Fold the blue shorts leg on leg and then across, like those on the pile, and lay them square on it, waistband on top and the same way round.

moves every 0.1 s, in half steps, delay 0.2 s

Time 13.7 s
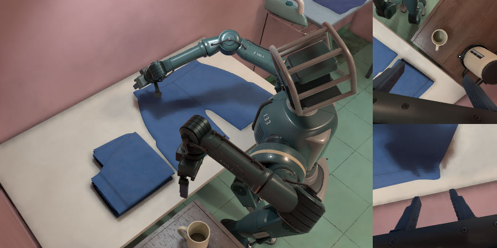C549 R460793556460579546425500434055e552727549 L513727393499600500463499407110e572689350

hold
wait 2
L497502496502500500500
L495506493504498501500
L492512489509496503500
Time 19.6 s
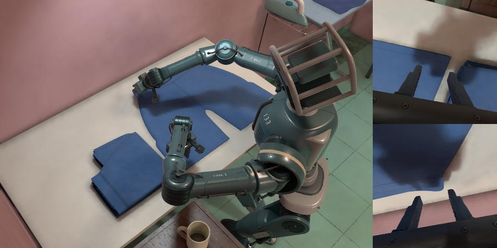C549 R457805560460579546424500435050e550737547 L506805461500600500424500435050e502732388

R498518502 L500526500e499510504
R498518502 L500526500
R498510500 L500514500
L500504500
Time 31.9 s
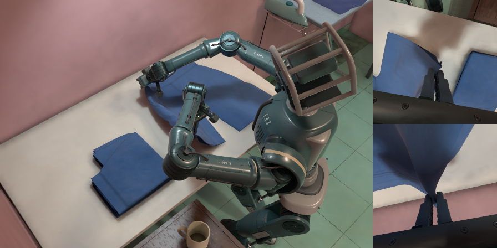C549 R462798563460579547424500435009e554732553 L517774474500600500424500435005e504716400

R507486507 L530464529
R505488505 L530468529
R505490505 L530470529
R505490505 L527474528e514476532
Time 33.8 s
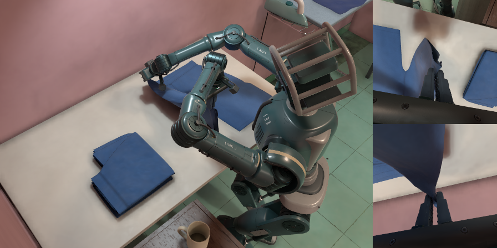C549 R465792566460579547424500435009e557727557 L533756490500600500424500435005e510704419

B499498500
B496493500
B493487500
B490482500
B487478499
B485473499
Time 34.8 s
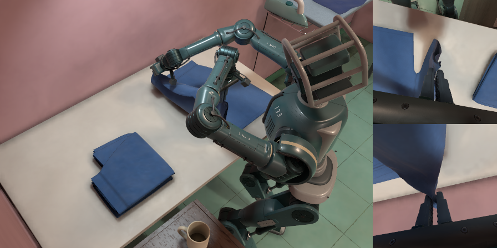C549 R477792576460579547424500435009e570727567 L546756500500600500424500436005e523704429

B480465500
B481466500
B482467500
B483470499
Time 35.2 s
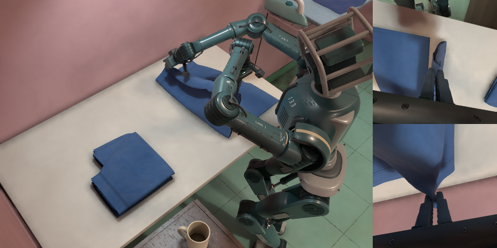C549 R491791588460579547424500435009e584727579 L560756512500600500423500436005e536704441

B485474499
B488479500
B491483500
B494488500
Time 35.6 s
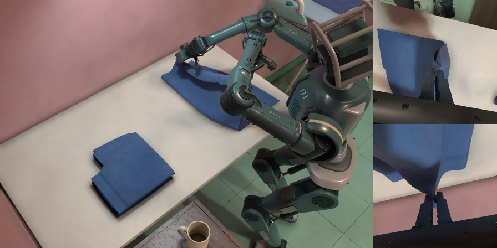C549 R504791598460579547424500435009e596727589 L572756522500600500423500436005e548704451

B497494500
hold
hold
hold
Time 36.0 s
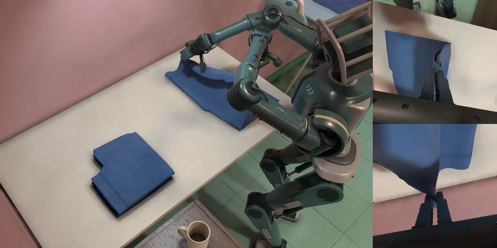C549 R508791602460579547424500435009e601727593 L577756526500600500423500436005e553704455

hold
hold
hold
hold
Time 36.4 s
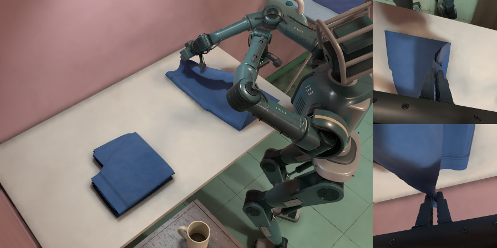C549 R508791601460579547424500435009e600727592 L576756525500600500423500436005e553704454

hold
hold
hold
hold
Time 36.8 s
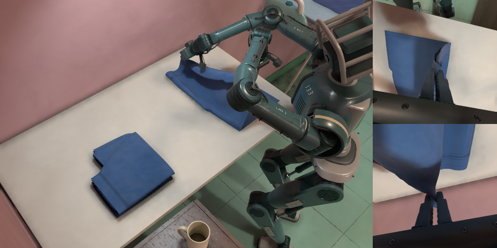C549 R508792601460579547424500435009e600727592 L576756525500600500423500436005e553704455

hold
L505502503
R502502502498500502500 L510504508
R503504504496500503500 L515508514
R503504506497500505500 L517508515
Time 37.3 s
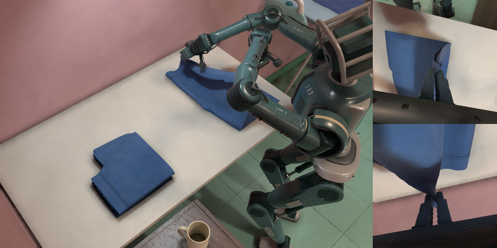C549 R508792601460579547424500435009e600727592 L577756526500600500423500436005e553704455

R503504506497500505500 L519510515
R503504504497500505500 L521512516
R503506504497500505500 L522516518
R505508507495500505500 L522518520
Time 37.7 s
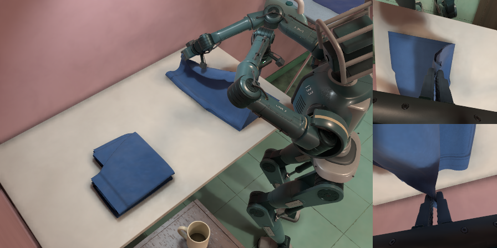C549 R509792602458579545424496435009e602727595 L580758529500600500423500436005e554705459

R505508507495498505500 L524520522
R505508505495498505500 L526522522500498502500
R503508508495500505500 L528526521
R505510507495500507500 L529530523
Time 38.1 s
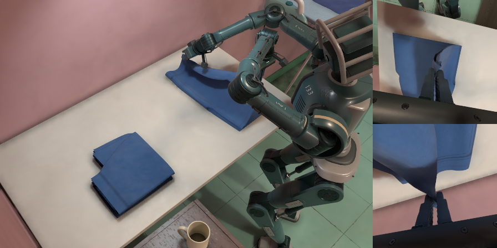C549 R510794604455578542424491435009e604727598 L585762533500600500423500436005e555706465

R505510507493500507500 L529532523
R505512507493500507500 L529534523498500502500e517504538
R505512507493500507500 L529540523e520506543
R506512509493500507500 L531544525499500504500e520510543
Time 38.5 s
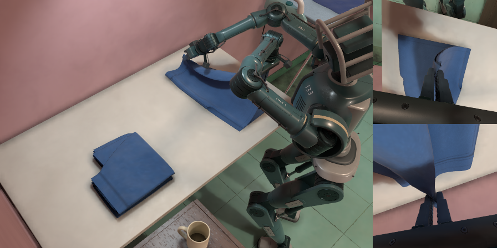C549 R511796605451578539425485436008e607728601 L591769538500600499424499435005e557708472

R504512509494500509500 L529548523497500505500e520516545
R503512508494500509500 L526550522e520518543
R503512508493500507500 L524548518498502502500
R503514506493500507500 L521548516499502504500
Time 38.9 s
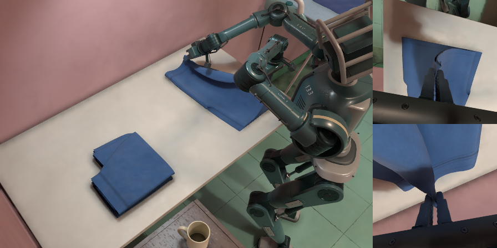C549 R512799607446577535426477437008e610730604 L598778544496600497424495435005e562710482

R503514508495500507500 L519546515497500505500
R503512508495500507500 L517546513
R503510506495500507500 L514542510498500502500
R503512504495500507500 L512542508498500502500
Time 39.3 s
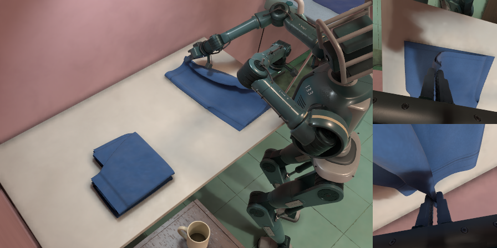C549 R513802608442575531428470438008e613732607 L602789548494600495424492435005e566714491

R503512504495500505500 L512540508498500502500
R503510504495500505500 L512538508498500502500
R501508504497500505500 L507534507498500502500
R501508504497500505500 L507532505498500502500
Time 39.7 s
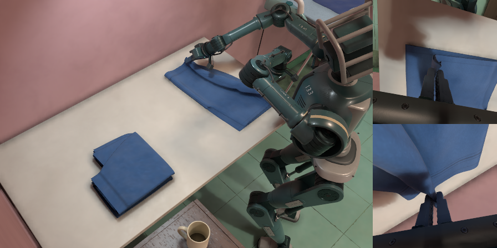C549 R513804609438574528429464439008e615734609 L605799550492599493425490435005e569719496

R500508502497500505500 L507528503498502502500e504528513
R500508502 L505526503498502502500e500534510
R500508502498500502500 L504522501e497534507
R500504502498500502500 L502518502e497536507
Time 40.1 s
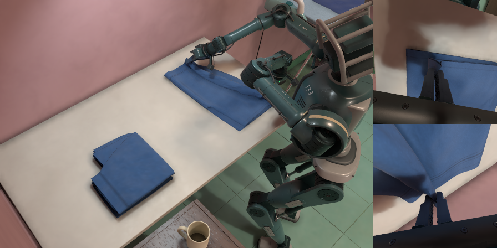C549 R514806610436572526431460440008e617736611 L607806551490599492425487436005e571724499

R500502502498500502500 Le496524503
L500502500
hold
hold
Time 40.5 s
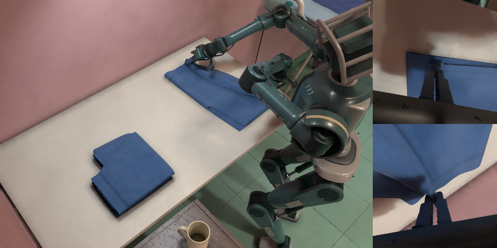C549 R514807610435571525431458441008e617737611 L607809552490599491425487436005e570731500

hold
L500502500498500500500
hold
hold
R498496498 L497488496502500500500
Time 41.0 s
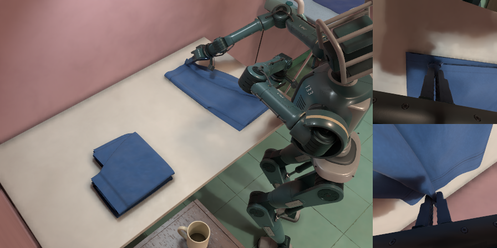C549 R514807610434571525431458441008e617737611 L607809551490599491425486436005e570731500

R497492496502500498500 L493474495
R495488495503500495500 L490464492502500498500
R495486495505500495500 L488458490501500496500
R495486493505500495500 L485452486501500496500
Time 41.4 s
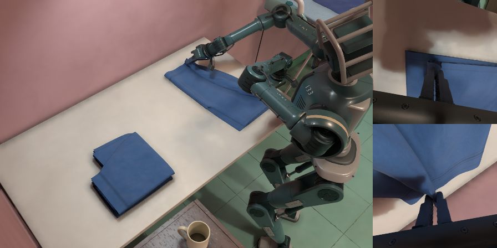C549 R514806610435572525431458441008e617736611 L606807551489599492425487436005e569729499

R494484491503500495500 L483448485501500496500
R492480491503502495500 L478444482503500495500
R492478491505500495500 L474440480504500497500
R490480488507500493500 L473438476503500495500e478466455
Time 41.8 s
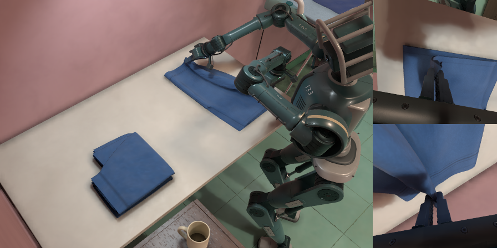C549 R513803608438573527430463439008e615734609 L603796548493600493424490435005e564724493

R489478486507500493500 L469434475503500495500
R487476484507500493500 L464434472503500495500
R485474484505500493500 L461432466
R484474480505500493500 L457432463502500498500
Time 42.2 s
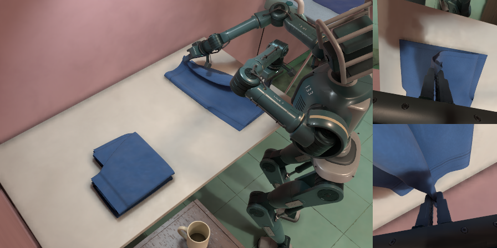C549 R510798606441575531428469438008e612731606 L597783543496600497424495435005e559718483

R484474480505500495500 L452436462501500496500
R482478479507500495500 L450444460501500496500
R482480481507500493500 L450450458502500498500
R482482481505500495500 L452458458502500498500
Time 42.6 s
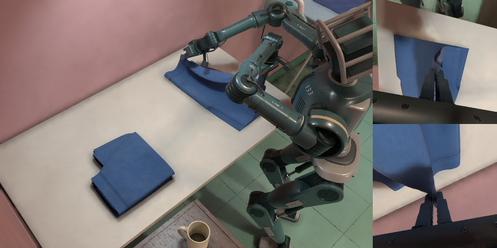C549 R507793602445576533427475437008e607728601 L588768535498600499424498435005e553713470

R482482481503500495500 L452466460e490490443
R485486482503500495500 L454474461
R485488484504500497500 L455476463
R485488484504500497500 L457480465
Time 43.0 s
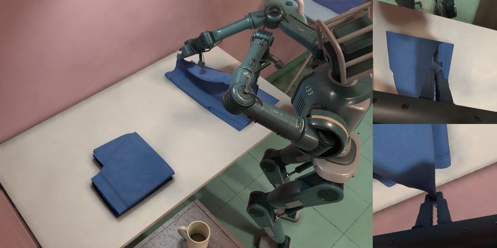C549 R503789597448577537426481436008e603727595 L577759526500600500424500435005e550711456

R485490484 L461484466
R487492486502500498500 L464488470
R490494490504500497500 L469492475
R490496492 L474496478
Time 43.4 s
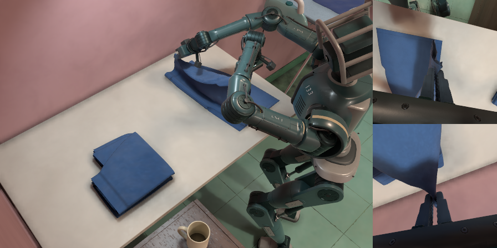C549 R500786594450578538425483436008e599727591 L568754518500600500424500435005e549711447

R493496493502500498500 L478496482
L488498490
hold
hold
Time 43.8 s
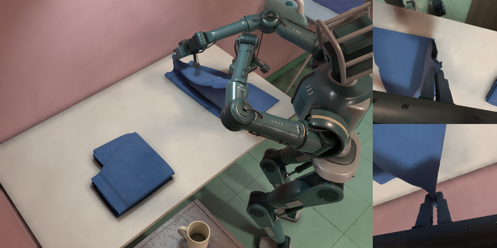C549 R498785592451578539425486435008e597728587 L562753513500600500424500435005e548713441

hold
hold
hold
hold
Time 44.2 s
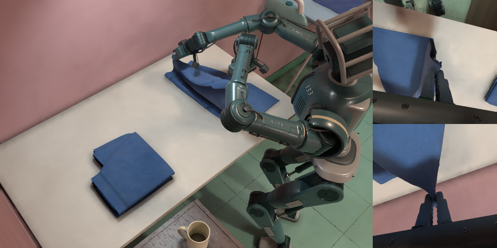C549 R498785592452578539425486435008e597728587 L561753512500600500424500435005e548713440

hold
hold
hold
hold
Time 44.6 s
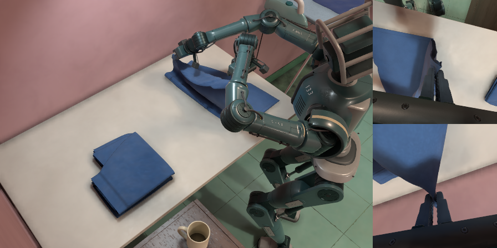C549 R498785592452578539425486435008e597728587 L561753512500600500424500435005e548713441

R493496495 L495496495
R486494488498500502500 L488492488
R483492485 L483490485
R483490485498500502500 L483490485
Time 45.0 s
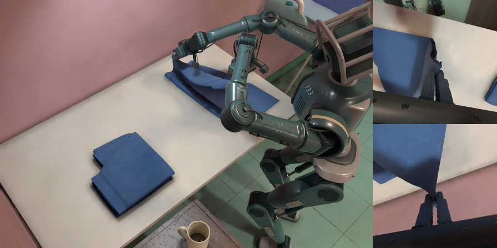C549 R497784591451578539425486435008e596728586 L561753512500600500424500435005e548713440

R483488485497500505500 L481490485
R483490483 L481490485
R483490485498500502500 L483492485
R483492487497500505500 L483492485
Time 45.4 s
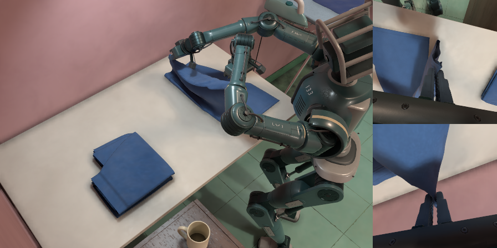C549 R494782588450578538425483436008e594728583 L557751509500600500424500435005e548713437

R485492486497500505500 L485494486
R486494488497500505500 L488496490
R490494492497500505500 L490496492
R493496495497500505500 L493498495
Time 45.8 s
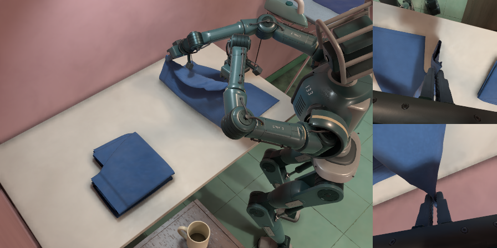C549 R490781585448577536426480436008e592729579 L553749506500600500424500435005e548714434

R498498500 L498502500
R505504505 L505506503
R510510510 L512512508e501496504
R515512514 L517518513
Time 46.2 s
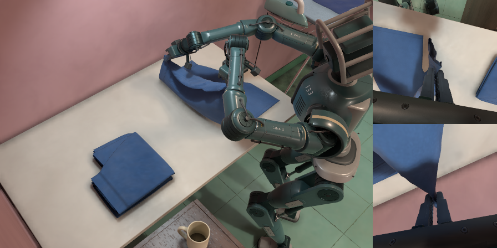C549 R488780583445576534426476437008e592730579 L552749504500600500424500435005e548714433

R520516519 L521522516
R520518521498500500500 L524526520
R520520523 L527524524
R522520522 L531524525
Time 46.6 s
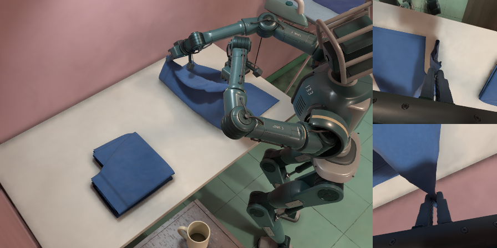C549 R492783586445576535426476437008e594729584 L555753507500600500424500435005e548714435

R522518520e519494525 L536522528
R522516520498500502500e514492524 L541518533
R522518520 L548518538
R522520520498500502500 L553518543
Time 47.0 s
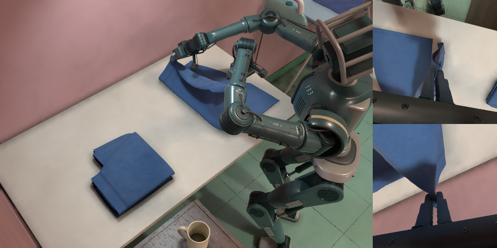C549 R496787591445576534427475437008e598729590 L562758513500600500424500435005e547715441

R520520521498500502500 L553520543
R520520521 L550522542e510494553
R518520519498500502500 L548524540500500500500
R515518516497500505500 L545526537500500502500
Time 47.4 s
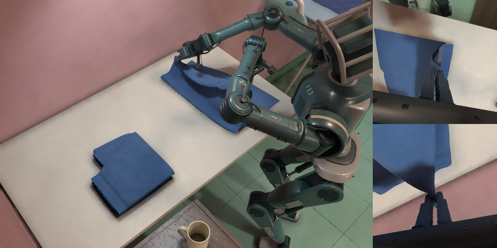C549 R501791596444576533427473437008e602728595 L572762522500600500424500435005e548714452

R515518518497500505500 L545532537498500502500
R515518516495500505500 L543534535498500502500
R513518514 L541538533
R510516512496500503500 L538538530500500502500
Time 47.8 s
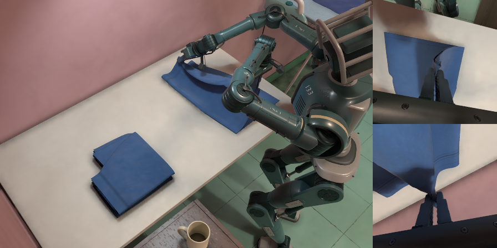C549 R504795600442575531428470438008e606730600 L583768530499600499424498435005e551714464

R510516510497500505500 L533538527498500502500
R510516512497500505500 L531542525496500503500
R508514511 L529544525
R506512509498500502500 L528544521498502502500e519510539
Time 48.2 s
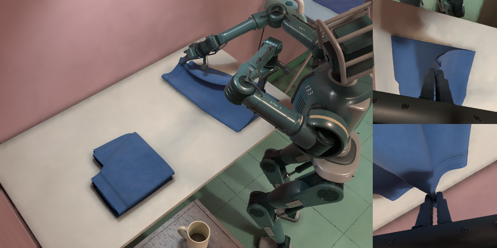C549 R507799602439574529429465439008e609731604 L591777537497600498424496435005e554717475

R505512507496500503500 L526544520499502504500
R505512507496500503500 L524542518
R503512506498500502500 L519542513498500502500
R503510506498500502500 L514538512498500502500
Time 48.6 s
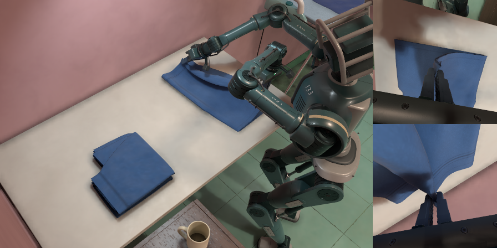C549 R509802604438573527430463440008e611733606 L597786542495600496424493435005e558720484

R503508506498500502500 L512536508498500502500
R503506504 L509532506498500502500
R502506502500500502500 L507530507498500502500
R502506502498500502500 L507528507498500502500
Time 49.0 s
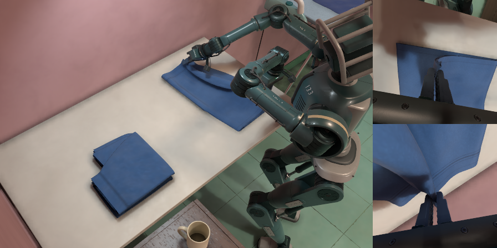C549 R509804606437573526430461440008e612735607 L601795545493600494424491435005e561724490

R503506504 L507526505
R501504504 L507526503498500502500
R500504502500502502500 L504522501
R500504502 L504520501
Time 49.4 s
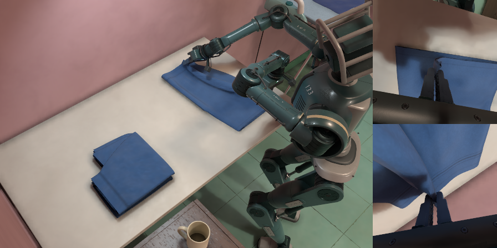C549 R510805606436572525431459440008e613735608 L602802546491599493425489435005e563728493

L502518502498500500500
R500502502498500500500 L502518502
L502514500
R500502500 L500512500500500502500
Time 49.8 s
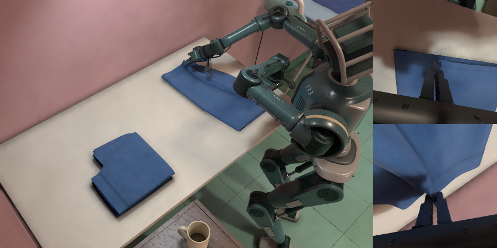C549 R510806606435572526431459441008e613736608 L603806547490599492425487435005e564730495

R500500500500500502500
R500500500 L500502500
hold
hold
